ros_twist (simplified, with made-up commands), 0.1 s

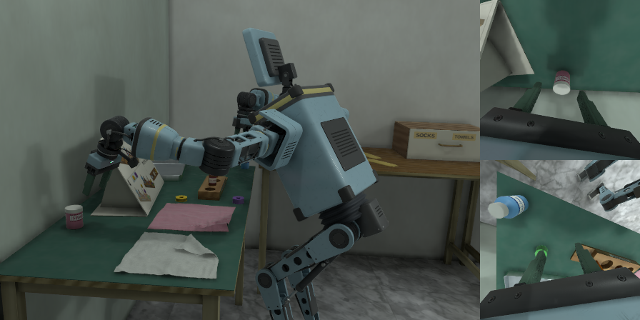R 434 -100 934, 6 16 -99, -90 44 2, 57. L 393 765 917, 38 10 -92, -26 97 0, 70. Base. Camera -698 1607 1316, 54 -81 -22, -83 -56 3

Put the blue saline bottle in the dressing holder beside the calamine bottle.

right_twist: {linear: {x: 0.055, y: -0.236, z: -0.016}, angular: {x: -0.30, y: 0.12, z: -0.11}}
right_gripper: {position: 0.057}
left_twist: {linear: {x: 0.102, y: 0.070, z: -0.108}, angular: {x: 0.00, y: 0.00, z: 0.00}}
left_gripper: {position: 0.070}
cmd_vel: {linear: {x: 0.000, y: 0.000}, angular: {z: 0.00}}
